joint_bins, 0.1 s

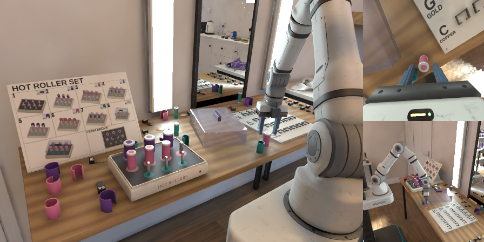R joints 38 35 113 0 32 -7, 445 -303 71, 1 0 -100, -52 -85 0, 48. Torso joints 489. Base. Camera -124 524 533, 74 -52 -41, -56 -83 3

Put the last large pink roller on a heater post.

128 130 128 128 126 128 112 128 128 128 128
